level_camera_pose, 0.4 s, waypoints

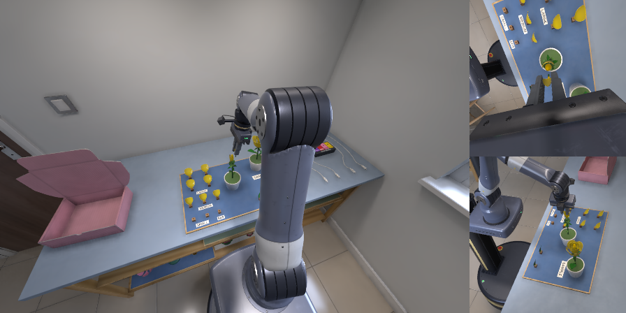R 5 475 515, -19 98 -8, -33 1 94, 16. Base. Camera 751, 0 71 71, 100 0 0
R501619379481598492467501594016 B500500500

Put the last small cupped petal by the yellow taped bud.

R501623379481598493465500594013
